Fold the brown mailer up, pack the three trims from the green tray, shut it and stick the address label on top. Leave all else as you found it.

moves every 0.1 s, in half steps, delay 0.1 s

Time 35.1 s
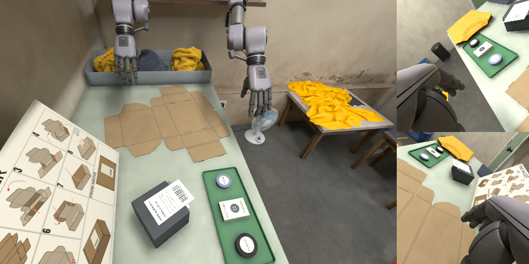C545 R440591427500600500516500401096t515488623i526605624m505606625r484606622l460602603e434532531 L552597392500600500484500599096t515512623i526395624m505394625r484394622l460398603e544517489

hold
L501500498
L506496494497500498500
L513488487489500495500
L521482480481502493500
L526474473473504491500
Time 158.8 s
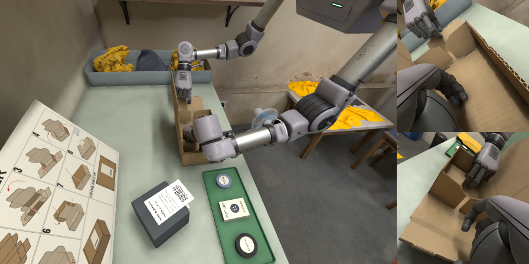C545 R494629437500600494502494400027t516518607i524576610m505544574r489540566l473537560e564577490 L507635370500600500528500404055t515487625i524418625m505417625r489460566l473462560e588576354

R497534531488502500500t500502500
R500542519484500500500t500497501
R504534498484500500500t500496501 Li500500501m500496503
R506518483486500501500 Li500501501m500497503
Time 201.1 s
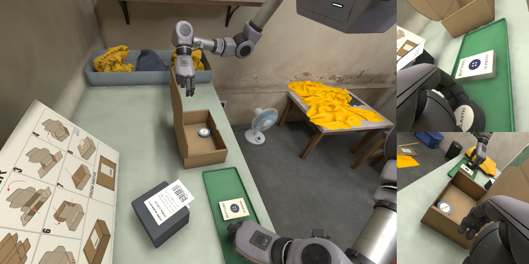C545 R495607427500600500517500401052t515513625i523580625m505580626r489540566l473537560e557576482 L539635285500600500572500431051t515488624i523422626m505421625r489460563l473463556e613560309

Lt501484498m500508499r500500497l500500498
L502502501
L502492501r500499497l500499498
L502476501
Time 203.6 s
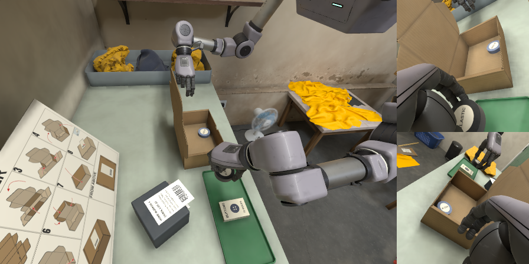C545 R495607427500600500517500401052t515513625i523580625m505580626r489540566l473537560e557576482 L525611330500600500568500427051t516487624i523422625m505421625r488457555l472460550e617569321

L480498605502526501500
L482498606502526501500
L483500605500526500500
L482500606500526500500
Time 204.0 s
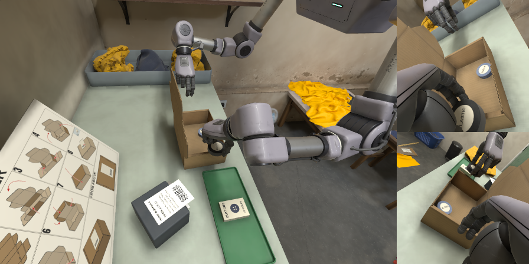C545 R495607428500600500517500401052t515513625i523580625m505580626r489540566l473537560e557576482 L521611353500600500554500416051t516487624i523422625m505421625r488457555l472460550e608577337

L482500606501524498500t500484498
L481500603501524498500
L481504603500526500500
L483514597502524501500
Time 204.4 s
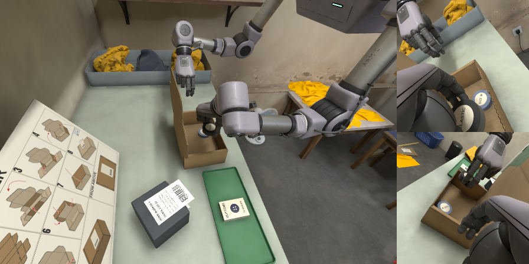C545 R496607427500600500517500401052t515513625i523580625m505580626r489540566l473537560e557576482 L517611376500600500537500407051t515487624i523422625m505421625r488457555l472460550e599580357

L491540565502516501500
L496562533500508500500
L500572512
L499564502
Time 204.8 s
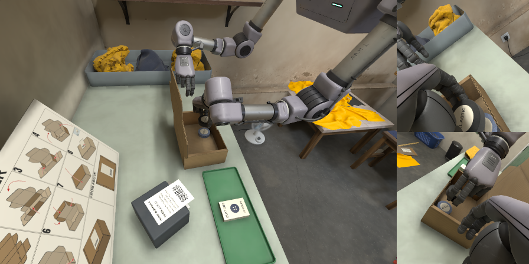C545 R495607428500600500517500401052t515513625i523580625m505580626r489540566l473537560e557576482 L515619391500600500524500403051t515487624i523422625m505421625r488457555l472460550e595579371

L500550500
L501536498
L501518498
hold
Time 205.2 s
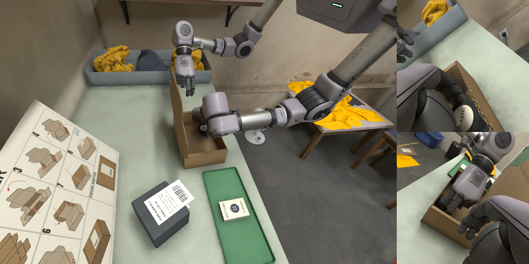C545 R495607427500600500517500401052t515513625i523580625m505580626r489540566l473537560e557576482 L514630391500600500524500403051t515487624i523422625m505421625r488457555l472460550e595579370

L500500500
hold
Lt501488499i500505500m500506499
Lt500496500i500502500m500502500
Lt500501500i500499500m500499500
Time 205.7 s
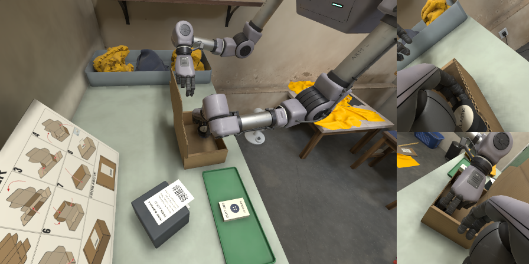C545 R495607427500600500517500401052t515513625i523580625m505580626r489540566l473537560e557576482 L514631391500600500525500403051t515487624i523422625m505421625r488457555l472460550e595579370

hold
Li500499500m500499500
Lt500501500i500499500m500499500
Lt500503500i500497500m500497500
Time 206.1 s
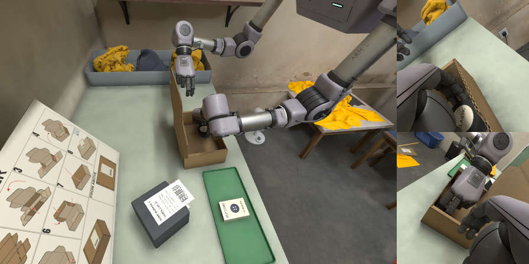C545 R495607427500600500517500401052t515513625i523580625m505580626r489540566l473537560e557576482 L514631391500600500525500403054t514489624i523420625m505419626r488457555l472460550e595579370

Lt500507500i501493500m500493500r500501503l500501503
Lt500508500i501490500m500491500r500502506l500501504
Lt501509500i501489500m500490500r500503507l500501504
Li501492500m500493500r500502506l500501505
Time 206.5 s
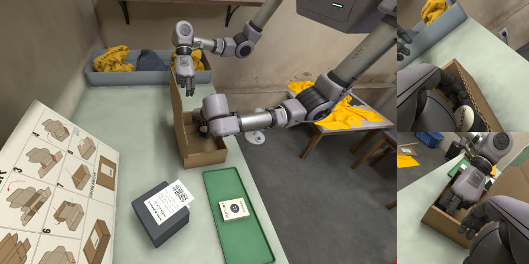C545 R495607427500600500517500401052t515513625i523580625m505580626r489540566l473537560e557576482 L514631391500600500525500403070t514496624i524411626m505411626r488459560l473461554e595579370

Lr500501504l500501504
Lr500500503l500501504
hold
L500498500
L500480500
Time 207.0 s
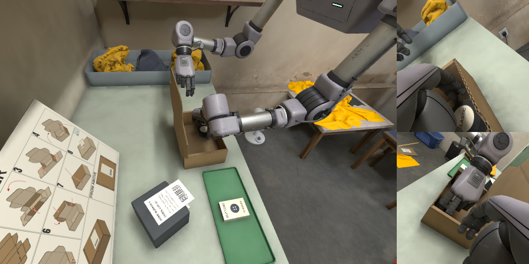C545 R495607427500600500517500401052t515513625i523580625m505580626r489540566l473537560e557576482 L514631391500600500525500403081t515501624i525405626m505406626r489460566l473462559e595579370

L500456500
L498434499
L500424496
L506432471
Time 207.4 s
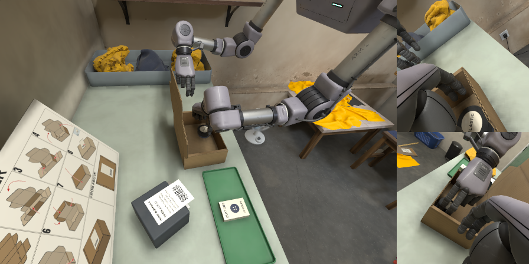C545 R496607427500600500517500401052t515513625i523580625m505580626r489540566l473537560e557576482 L514623391500600500525500403081t515501624i525405626m505406626r489460566l473462559e595579371

L510446441501502498500
L515470413
L517492403500502500500
L519502399500504500500
